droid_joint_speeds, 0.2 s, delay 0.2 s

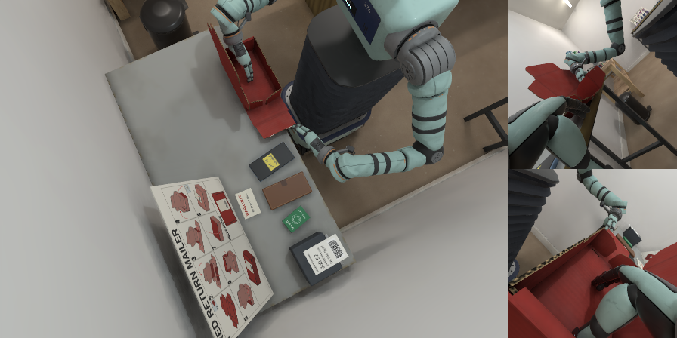R joints 39 21 -13 108 106 -123 -1, 450 -88 813, 1 3 -100, 0 100 3, 80, tips 12 -8 104, 18 85 105, 4 86 105. L joints 0 46 3 118 122 -75 -42, 375 228 789, 14 -43 -89, -28 85 -46, 81, tips 13 20 98, 17 -95 101, 3 -95 102. Torso joints 176. Base. Camera 660 413 1772, -8 -16 -98, -90 44 0

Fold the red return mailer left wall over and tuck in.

[0.00, 0.00, 0.00, 0.00, 0.00, 0.00, 0.00, 0.19, 0.001, 0.005, -0.005, 0.000, 0.000, 0.000, 0.000, 0.000, 0.000, 0.34, 0.16, -0.16, 0.12, 0.08, 0.00, 0.31, 0.07, -0.002, -0.029, 0.019, 0.000, 0.024, 0.005, 0.001, 0.039, 0.002, 0.000, 0.000, 0.000, 0.00]
